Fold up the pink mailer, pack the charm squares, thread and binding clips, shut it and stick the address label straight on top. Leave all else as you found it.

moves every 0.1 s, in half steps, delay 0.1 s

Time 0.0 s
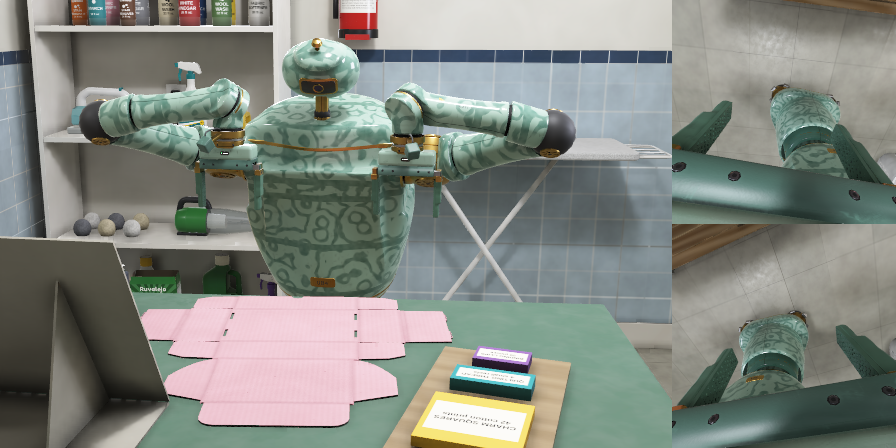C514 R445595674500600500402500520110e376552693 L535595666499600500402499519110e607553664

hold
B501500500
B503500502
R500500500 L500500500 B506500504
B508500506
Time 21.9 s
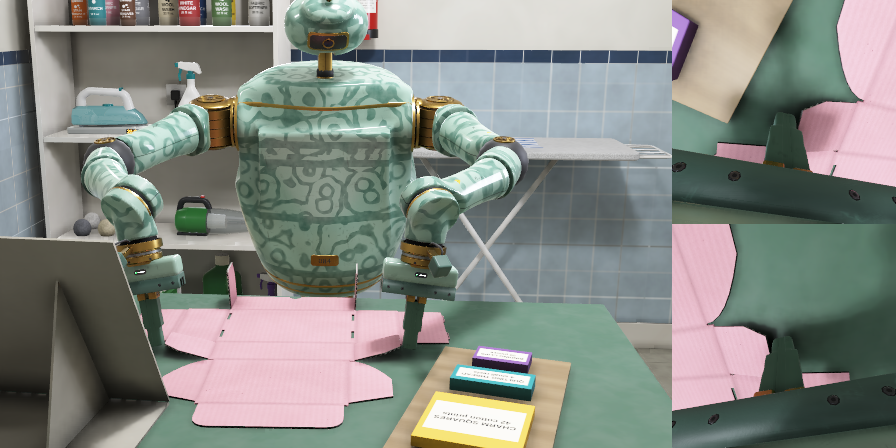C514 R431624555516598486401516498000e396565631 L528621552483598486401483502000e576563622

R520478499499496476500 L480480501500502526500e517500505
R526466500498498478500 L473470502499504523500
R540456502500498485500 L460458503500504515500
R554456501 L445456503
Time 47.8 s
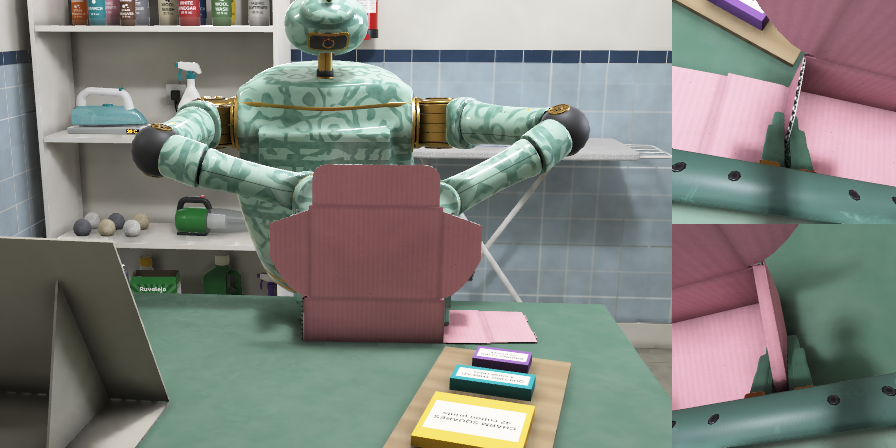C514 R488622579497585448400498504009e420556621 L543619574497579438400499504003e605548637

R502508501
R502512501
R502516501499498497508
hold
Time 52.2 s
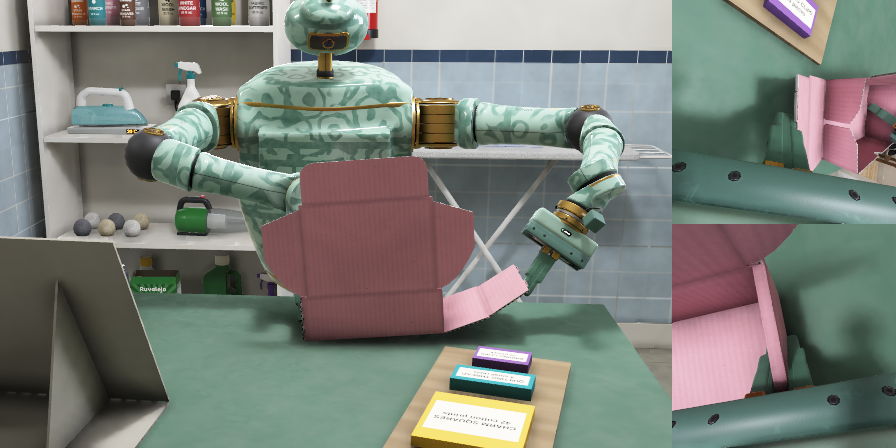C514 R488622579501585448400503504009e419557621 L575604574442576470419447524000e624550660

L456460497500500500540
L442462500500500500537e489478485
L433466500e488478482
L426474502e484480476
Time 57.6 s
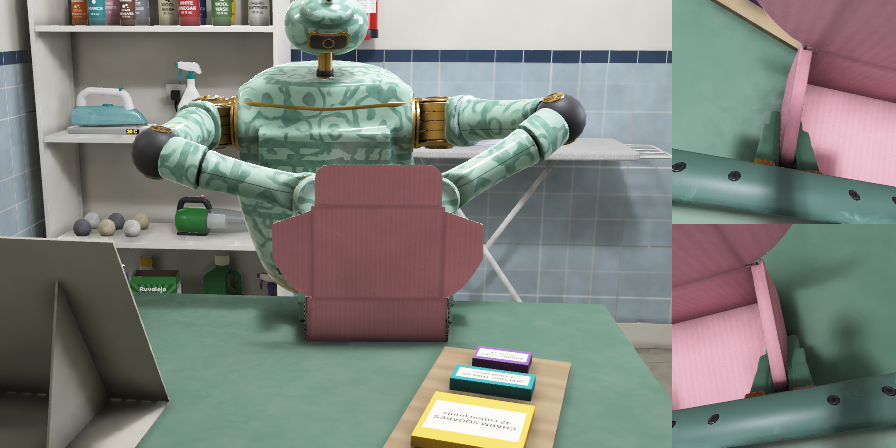C514 R489622580498585448400499502009e420557621 L544620577499585448400500502010e603543635

R480496492498502499500 L482496491
R459494483498504499500 L463494480500506500500
R438494477498506499500e454490511 L441494469500506500500
R427496472498508499500 L429496462500508500500
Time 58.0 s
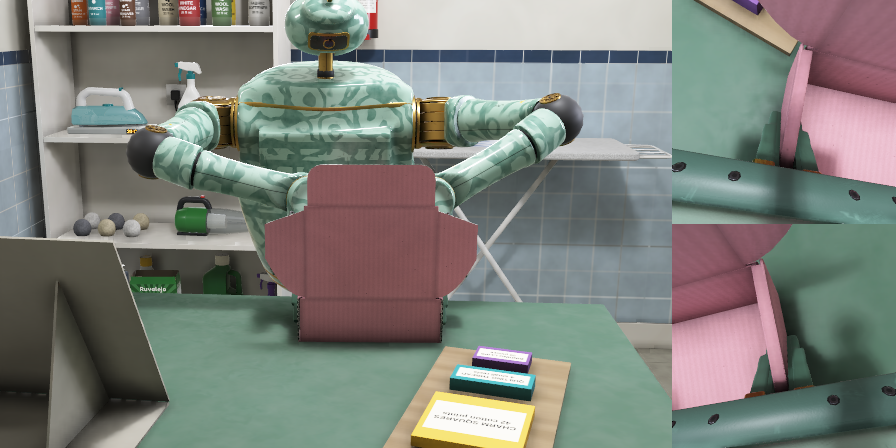C514 R483622578497585448400499504009e414556622 L538619574498585447400500503009e597543631

R420496469498508499500 L422500457500510500500
R418496468500508500500 L421500456500510500500
R420496469500508500500 L420500458500510500500e424504469
R420496469498508499500 L422500459500510500500
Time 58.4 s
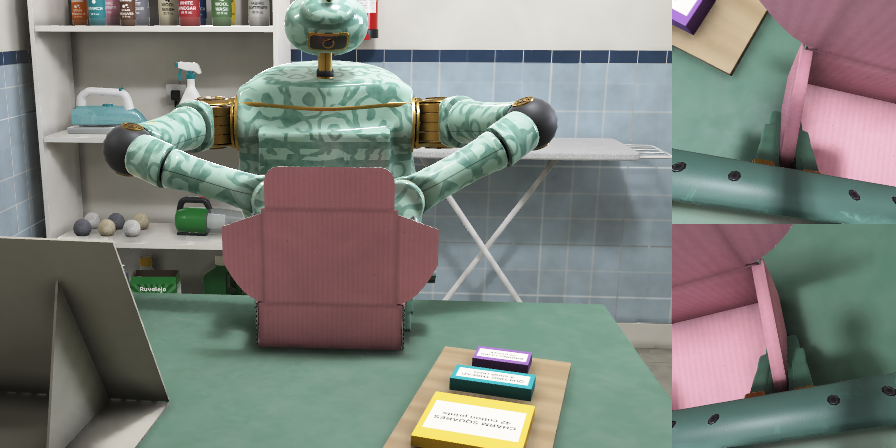C514 R467622571495585448400499509009e403556626 L522619564495585448400500508009e581544623

R420496469498510499500 L420500458498510499500
R420496469498510499500 L420500458498510499500
R420496469499510497500e462496523 L421500456500510500500
R423498471499508497500e465496522 L424500460500510500500
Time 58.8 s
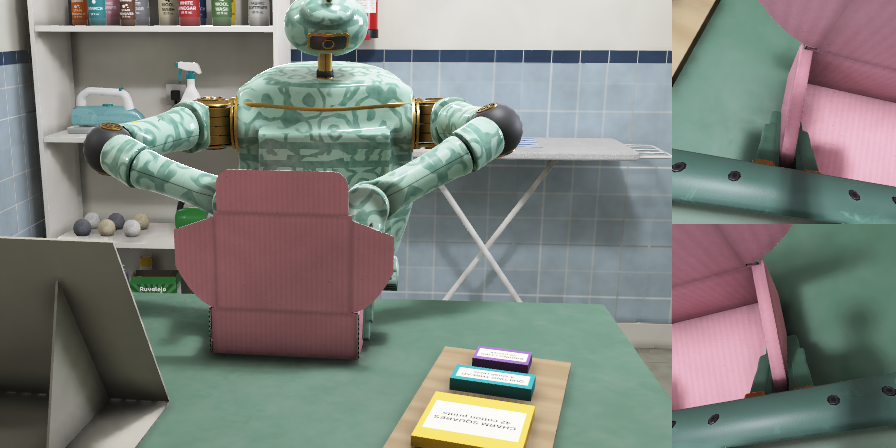C514 R450622564492585448401499514009e394556631 L504619555493585448401500513009e564548619

R435498475498508499500 L436502467
R451502482 L452506476498506499500
R474500489 L476504486
R491498496498504499519 L493502495498504499519
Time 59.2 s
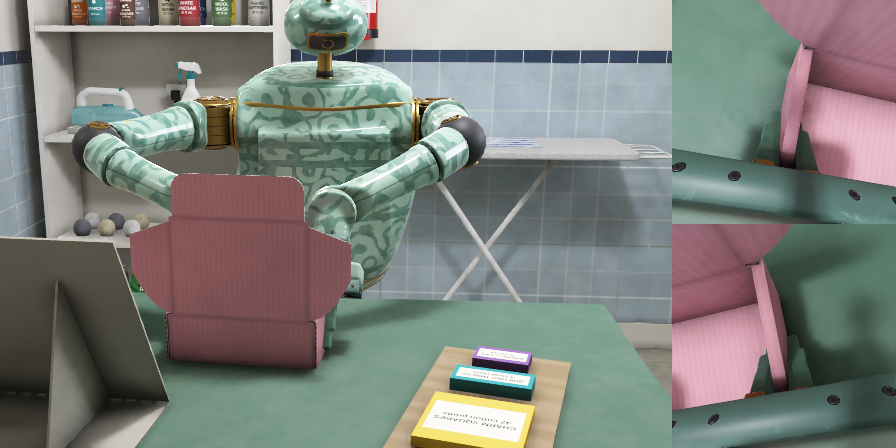C514 R438622559490585449402499517009e390556633 L492620548491585449401500517009e552552618

R498496499 L501498498
R501486503 L504490502
R505462515 L504460510
R506430526 L505428524
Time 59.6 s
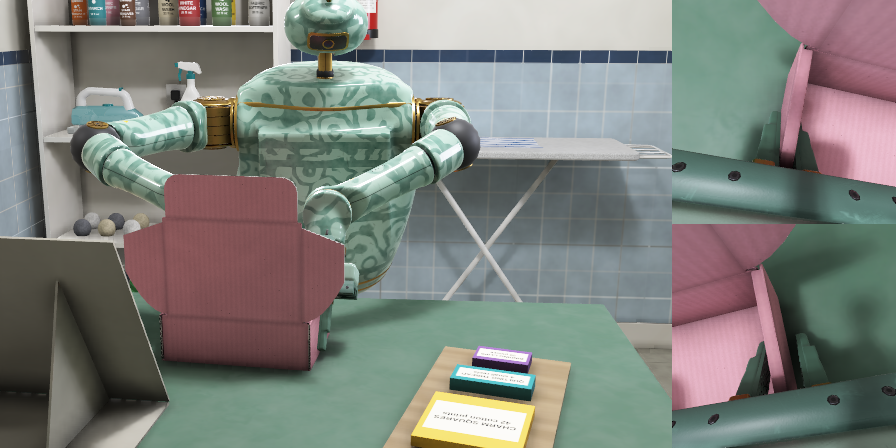C514 R437620559490585449402499519028e389555634 L492618548491585449402500518026e554550618

R507408535 L508406534e530432506
R513404536500500500493 L512402535500500500493e533430509
R537414530499498497500 L526414532501502503500e549438514
R565430527500496496493 L544430529500504504493
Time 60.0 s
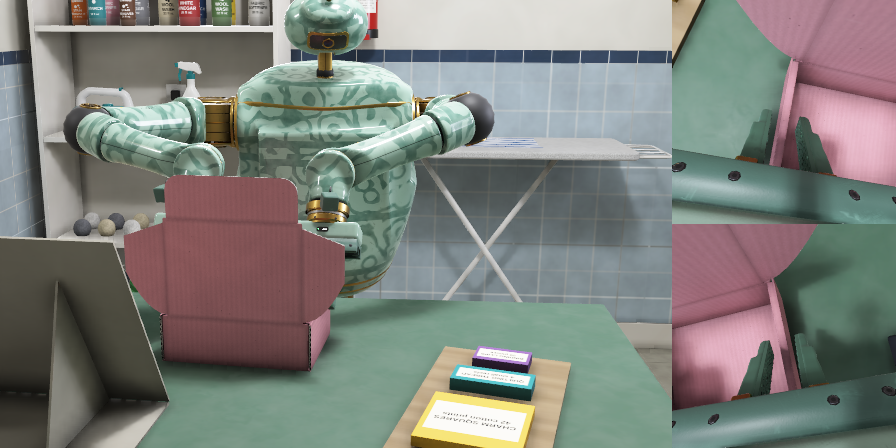C514 R439602566490585448402500519021e386545636 L493600555490585448402500518021e562537620

R579434524500496496500 L555438529500504506500
R579434524498496495495 L557440530501504507495
R576434525498496495500 L554438531501504507500
R576436525498496495492 L554438531502504505493
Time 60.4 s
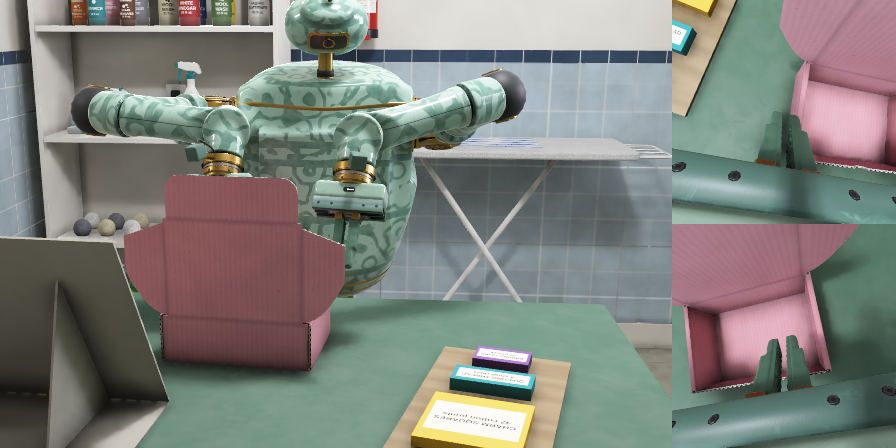C514 R455588571495584446401504516008e394536633 L505587561484584448402495522008e578529625

R579436524498496495500 L555440529500504504500
R573440522498496495500 L551444528500504506500
R546462515 L534464518
R515486506 L512484507
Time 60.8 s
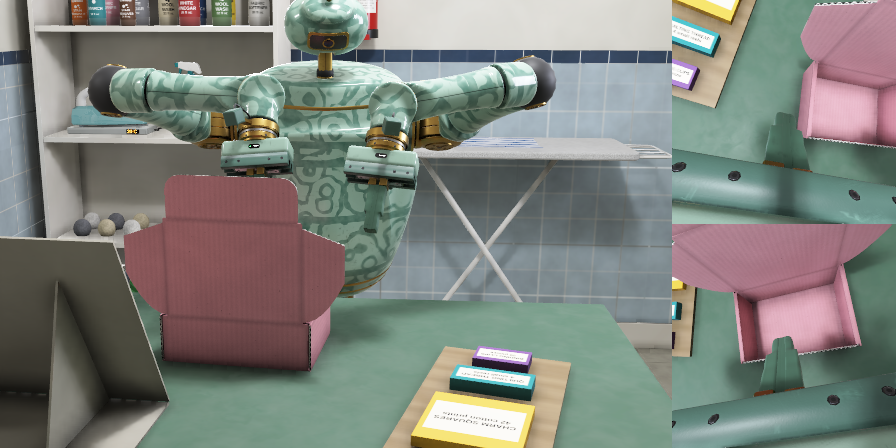C514 R471575576499583444401508513000e403528631 L515575567479583448403491524000e590526632

hold
hold
R501498503
B502506499
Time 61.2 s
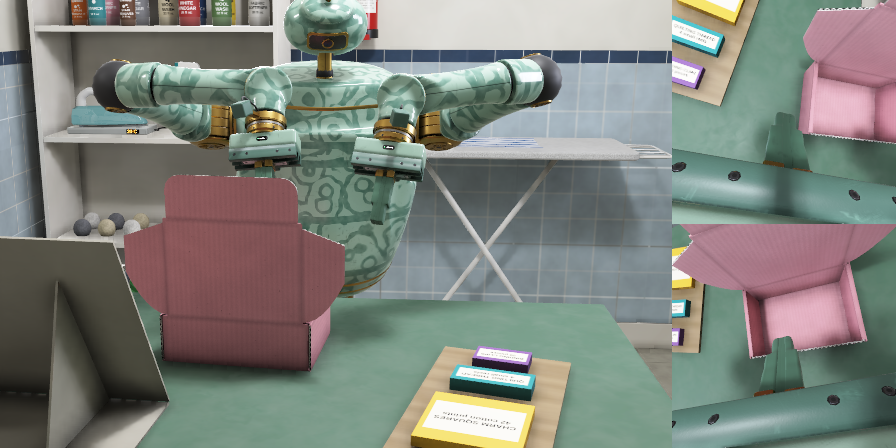C514 R471574576499583445401508513000e403528631 L516574567479583448403491524000e590525632

B504515496
B507526493
B510537490
B513546487
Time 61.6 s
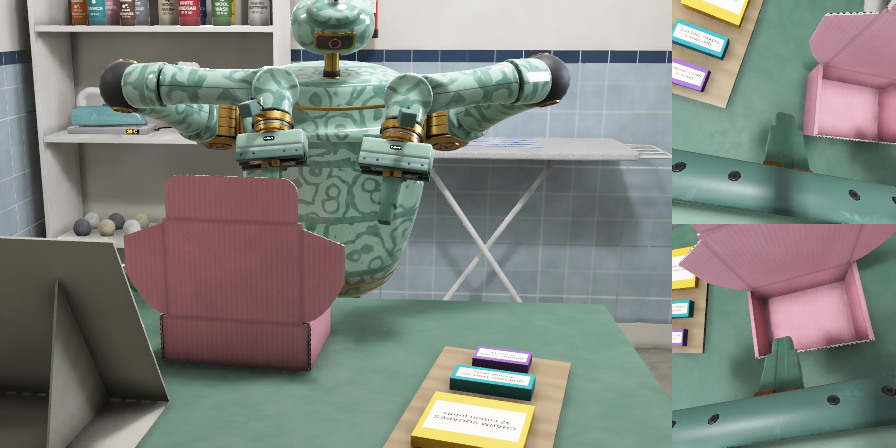C514 R477574574499583445401508514000e411528629 L521574565479583448404492526000e599525627

B515553485
B517559484
B518563483
B519565482
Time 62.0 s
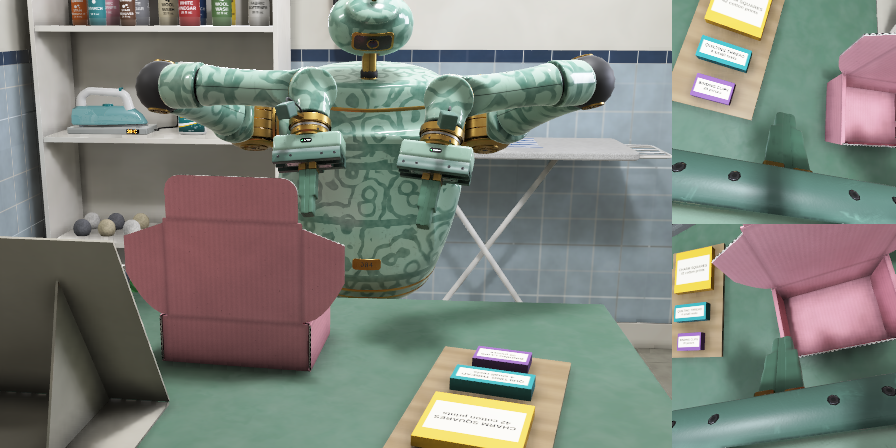C514 R493574568496583445402508519000e431528626 L537574557477583450405491530000e618525615

B519565482
B518563483
B517559485
B515552486
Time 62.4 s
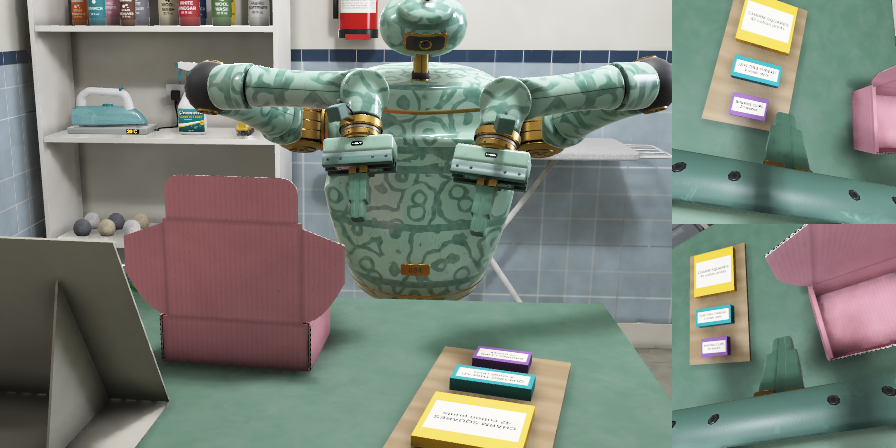C514 R512574559493583445403508524000e453528621 L556574546474583451407491535000e639525600

B512544488
B510535491
B507525493
B504514496
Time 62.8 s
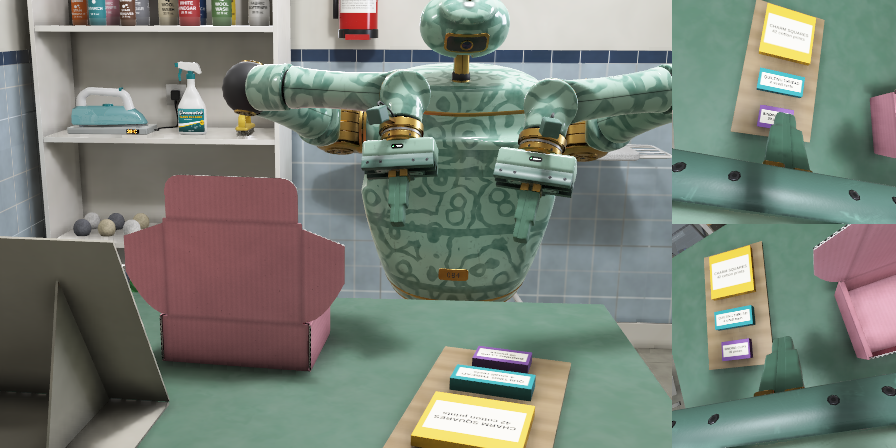C514 R525574554491583445404508527000e465528617 L567574539472583452408491538000e650525592

hold
hold
hold
hold
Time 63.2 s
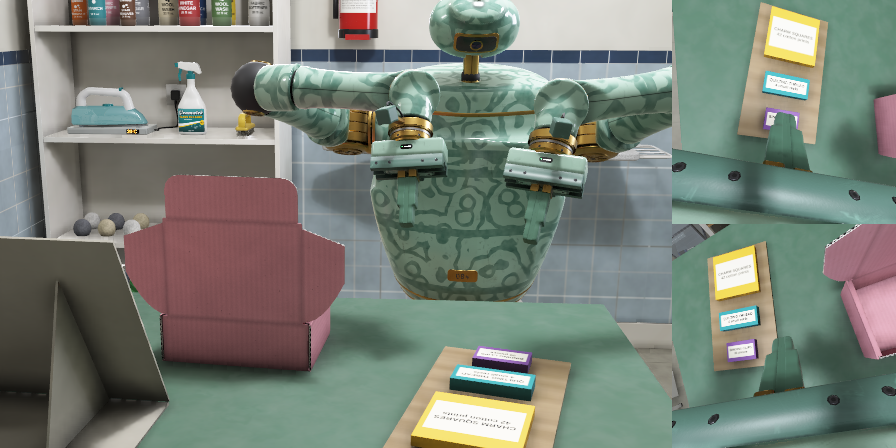C514 R526574553491583445404508527000e466528617 L568574538472583452408491538000e651525591

hold
hold
hold
R500504500 L500504500
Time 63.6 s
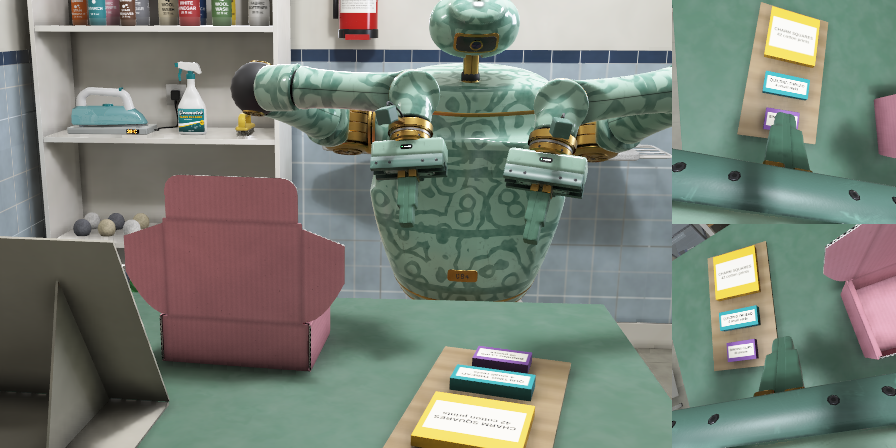C514 R526574553491583445404508527000e466528617 L568574538472583452408491538000e651525591

R500516500e500512496 L500516500e502528490
R500532500e497524492 L500532500e505550483
R499546497e495538487 L501548498e507564479
R499554497503500499500e493544484 L500554496502500501500e505570476
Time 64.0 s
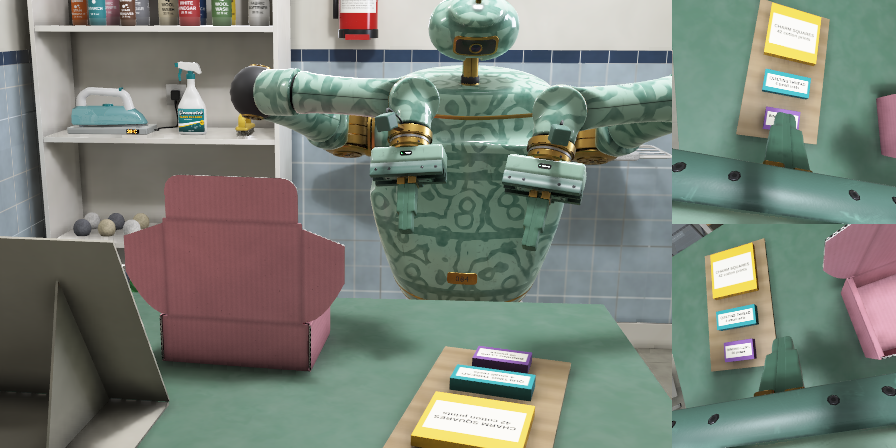C514 R526580553491583445404508527000e465533615 L568580538472583452408491538000e652534588

R500556500e493546484 L498556499e505570476
R501552503e493542484 L499552502e505564478
R502548501e495540485 L502548501e504558480
R502542501e495538485 L502542501e503554482
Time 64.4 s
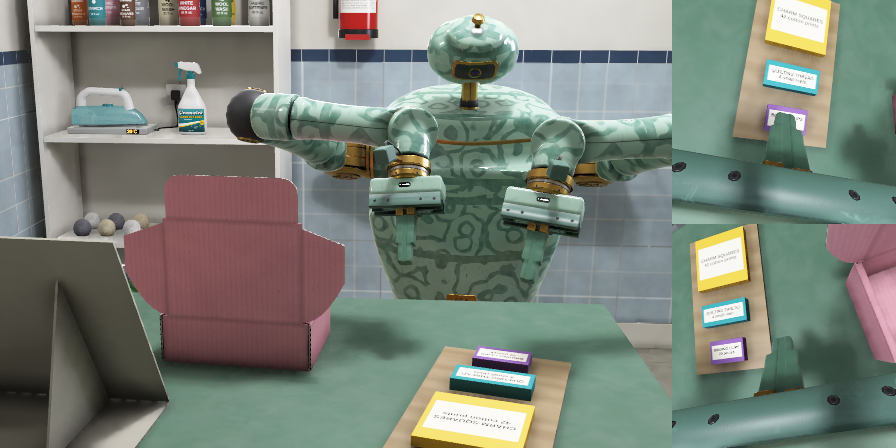C514 R526592552492584446404508527000e464542612 L568591537472584453408491538000e654548583

R499536502e495532487 L499536502e502546484
R499536502e495530487 L499536502e501546483
R499540502e497532486 L499540502e503550482
R501538503e496530488 L502538501e503550482
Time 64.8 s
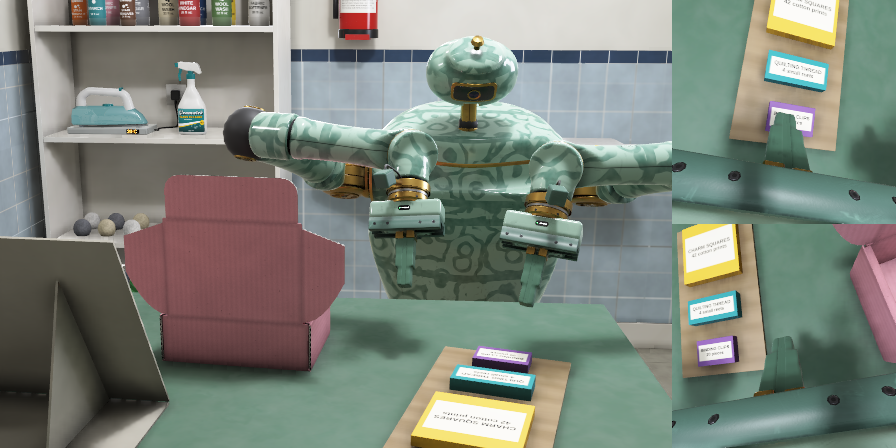C514 R526600552492584446404508527000e463550609 L568600538472584453408491538000e654559580

R500530504e496524490 L501528503498500499500e503546482
R502518505497500501500e499516493 L500518504e502536486
R500504504e501502498 L500504504e501520492
Re501494503
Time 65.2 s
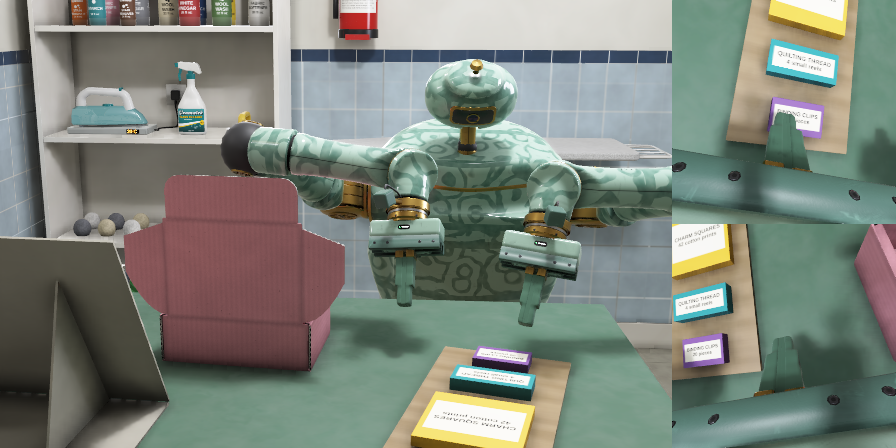C514 R526606553492583445404508527000e462553608 L568606538472583452408491538000e655566577

hold
hold
L498502499500500500500
R500500494 L500500496
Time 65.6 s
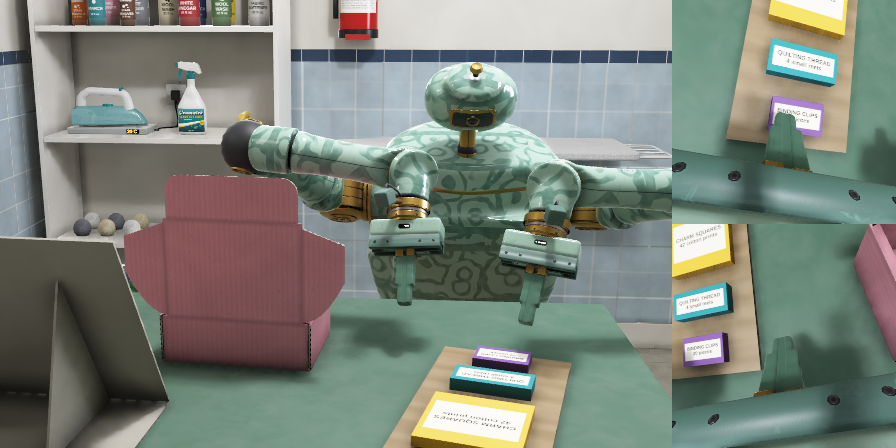C514 R526606553491583445404508527000e462552608 L569605538472583452408491538000e655566577

R501500461 L500500463
R500500426 L499502424
R498502406501502498500 L498506404
R497500402501502498500 L499504402502502501500
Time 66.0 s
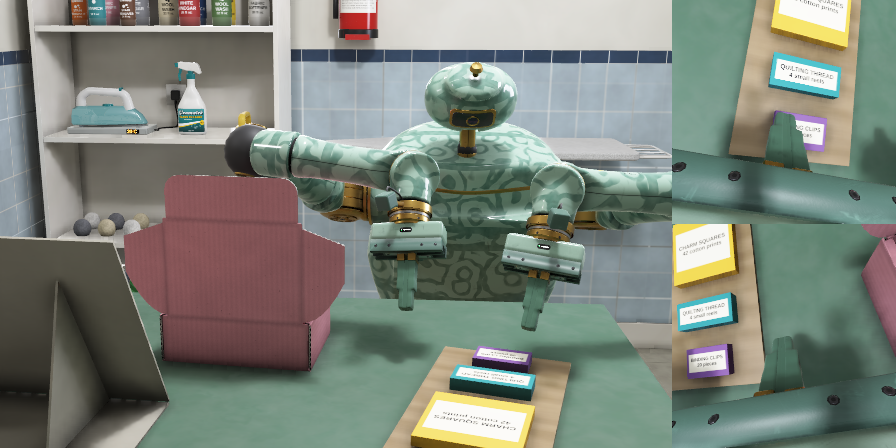C514 R526606543491584446404508528000e466556604 L568606527472583452408491538000e652569575

R498500404 L498500404
R498500404 L499500402500500500500
R498502404498500499500 L499502402
R498502404499502497500 L499500402498502499500
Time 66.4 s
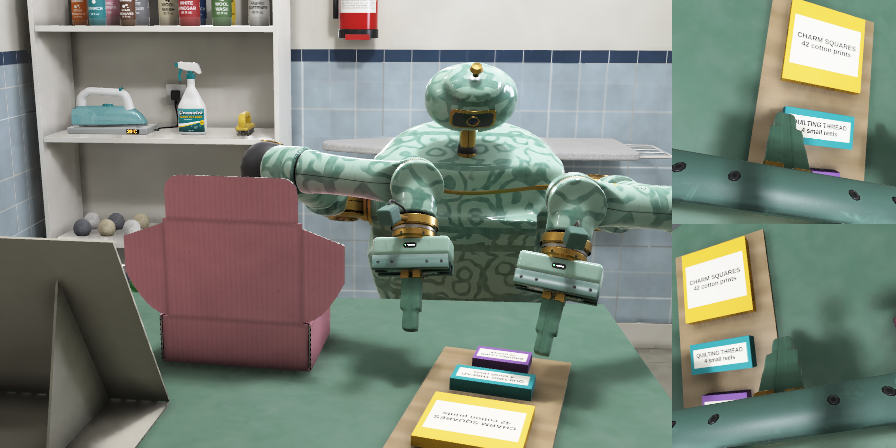C514 R526606522491584447405508529000e475562597 L568606507472584454408491539000e642573571

R498500404 L499502402
R499500409 L499500409500500500500
R498498443 L500500444
R499498480
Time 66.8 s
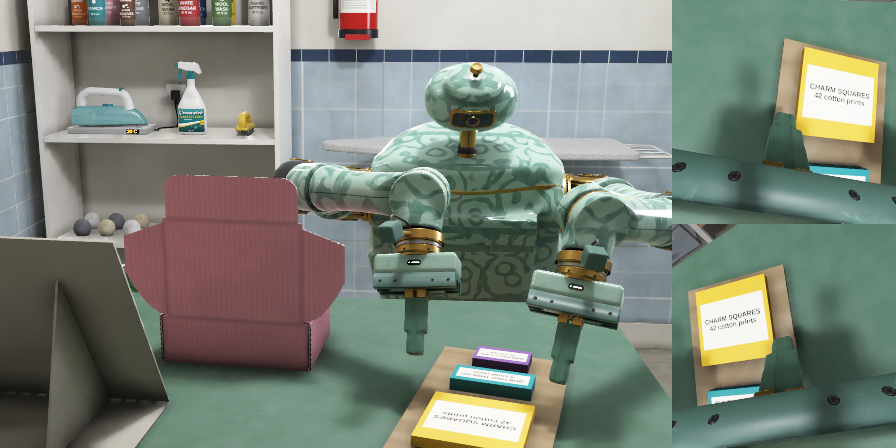C514 R526607503492585448405509530000e489568591 L568607487472585455409490540000e626575569

hold
hold
R498528490 L487522495
R494554482500498500500 L474544494498498499500
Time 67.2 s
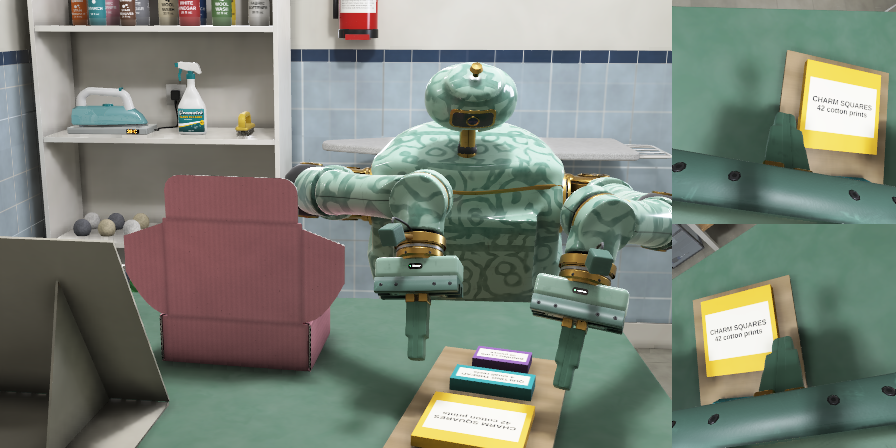C514 R526607502492584447405509529000e489569591 L568607486472584454409491540000e625576568

R494564482 L474550496
R496554488 L484540498
R505540493 L488528504
R511528494 L487520505
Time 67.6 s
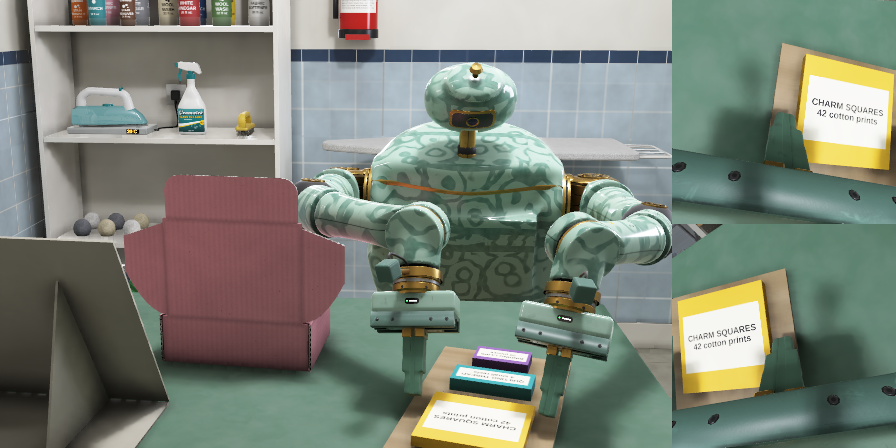C514 R525620499492585447405509528000e491576589 L564617485472584454408491539000e622581568

R516516493 L484510507
R518504494 L484504507
R512504496 L489500506
R512504498
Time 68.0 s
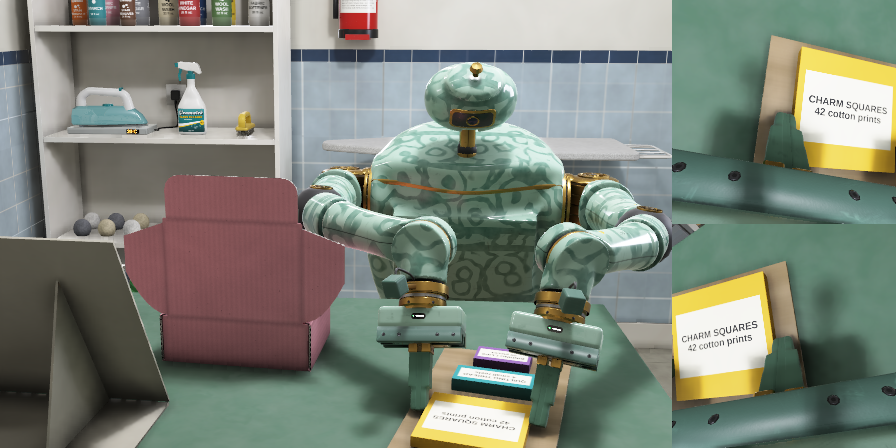C514 R527622497491584447405508529000e494577589 L561619486473584453408492538000e621581568

hold
hold
R513486501 L488484508
R516468509501496498500 L487466516501500503500e506474502
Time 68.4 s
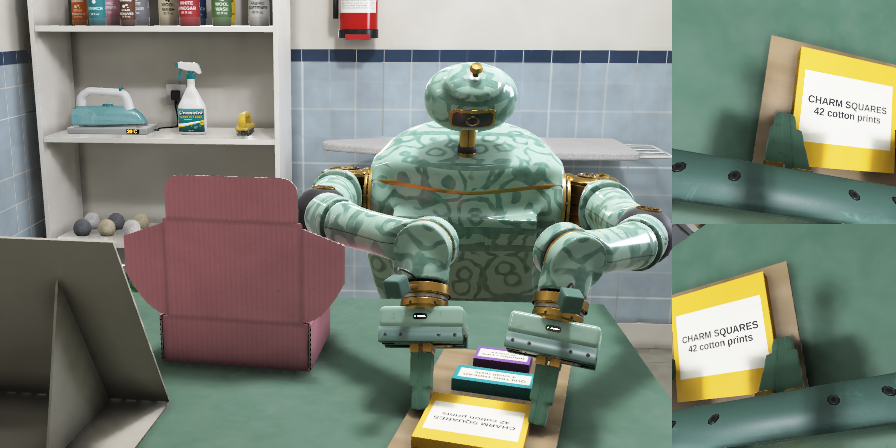C514 R527622497491585448405508529000e495577589 L561618486474584453408493538000e621581568

R519446538499494497500e464460513 L489446547
R520438571499492497500e437448522 L492436581501498503500
R520440588500492496500 L494440599500496504500
R521448591500492496500 L495450602502496505500
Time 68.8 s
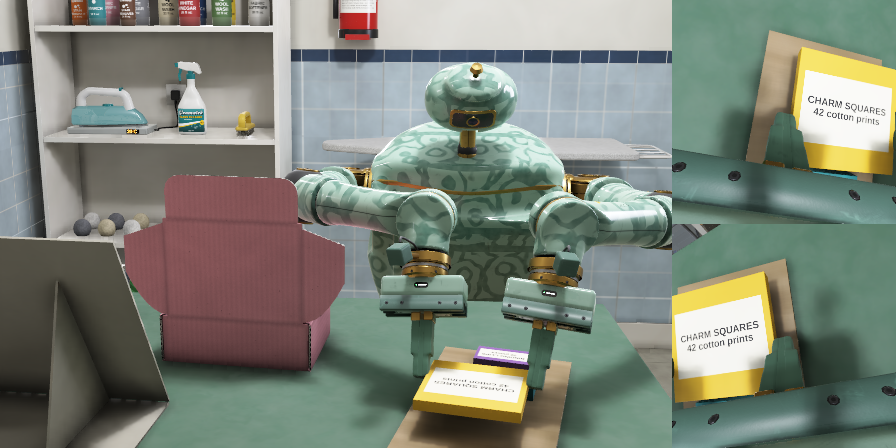C514 R528611509492584447404507527000e484568592 L562607498476584451406493534000e632573569

R523460596502490496500 L494460608503498503500
R522470600502488496500 L497470613503498503500
R522478604502488496500 L495478617503498503500
R522484604502490496500 L495482617502498505500
